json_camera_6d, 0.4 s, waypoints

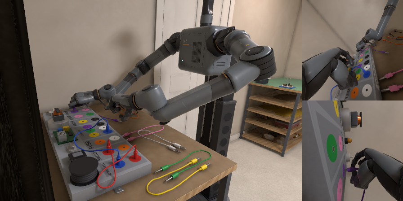R -445 36 1038, -80 45 40, -51 -14 -85, 0, tips 13 37 106, 25 57 108, 6 45 63, -14 43 57. L -138 59 740, -43 74 52, 67 65 -37, 9, tips 17 -28 107, 26 -64 109, 6 -44 75, -13 -40 67. Base. Camera 408, 4 -96 -28
{"right": {"position": [-0.445, 0.036, 1.038], "rotation": [0.326, 0.881, -0.343, -0.511, -0.141, -0.848], "gripper": 0.000, "thumb": [0.013, 0.037, 0.106], "index": [0.025, 0.057, 0.108], "middle": [0.006, 0.045, 0.063], "ring": [-0.014, 0.043, 0.057]}, "left": {"position": [-0.138, 0.059, 0.740], "rotation": [0.607, -0.188, 0.772, 0.667, 0.648, -0.367], "gripper": 0.009, "thumb": [0.017, -0.028, 0.107], "index": [0.026, -0.064, 0.109], "middle": [0.006, -0.044, 0.075], "ring": [-0.013, -0.040, 0.067]}, "base": [0.000, 0.000, 0.000]}

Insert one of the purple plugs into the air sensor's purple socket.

{"right": {"position": [-0.446, 0.072, 1.048], "rotation": [0.335, 0.879, -0.340, -0.514, -0.132, -0.848], "gripper": 0.000, "thumb": [0.020, 0.053, 0.098], "index": [0.024, 0.041, 0.098], "middle": [0.006, 0.045, 0.063], "ring": [-0.013, 0.042, 0.056]}, "left": {"position": [-0.140, 0.061, 0.740], "rotation": [0.607, -0.184, 0.773, 0.665, 0.650, -0.367], "gripper": 0.010, "thumb": [0.017, -0.029, 0.108], "index": [0.026, -0.066, 0.109], "middle": [0.006, -0.044, 0.075], "ring": [-0.013, -0.040, 0.067]}, "base": [0.000, 0.000, 0.001]}
